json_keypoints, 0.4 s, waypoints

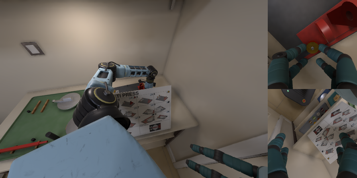R 263 -25 1157, 1 39 -92, -48 81 34, 112, tips 19 -66 131, 19 66 131, -19 66 131, -19 -66 131. L 461 464 854, 0 0 -100, 75 66 0, 22, tips 19 20 131, 19 -19 131, -19 -18 131, -19 17 131. Base. Head 60 46. Camera 93 71 1439, 35 60 -72, 87 -50 0
{"right": {"points": [262.8, -71.9, 1267.4, 294.9, -78.5, 1134.5, 231.9, 28.1, 1179.2], "thumb": [18.6, -66.0, 131.1], "index": [18.6, 65.8, 131.2], "middle": [-18.6, 65.8, 131.2], "ring": [-18.6, -65.9, 131.1]}, "left": {"points": [461.5, 463.9, 974.0, 477.0, 478.3, 853.9, 445.3, 450.2, 854.0], "thumb": [18.9, 19.5, 130.9], "index": [18.6, -19.1, 131.1], "middle": [-18.6, -18.4, 130.5], "ring": [-18.6, 16.7, 130.9]}, "base": [0.0, 0.0, 0.000], "head": [1.047, 0.798]}

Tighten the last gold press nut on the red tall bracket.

{"right": {"points": [262.6, -72.0, 1267.4, 294.8, -78.6, 1134.5, 231.8, 28.1, 1179.2], "thumb": [18.6, -65.8, 131.2], "index": [18.6, 65.7, 131.2], "middle": [-18.6, 65.7, 131.2], "ring": [-18.6, -65.7, 131.2]}, "left": {"points": [461.5, 463.9, 973.9, 478.2, 479.4, 853.8, 444.0, 449.0, 853.9], "thumb": [18.9, 21.8, 130.7], "index": [18.6, -20.4, 130.9], "middle": [-18.6, -12.3, 130.5], "ring": [-18.6, 9.2, 130.9]}, "base": [0.1, 0.0, 0.000]}
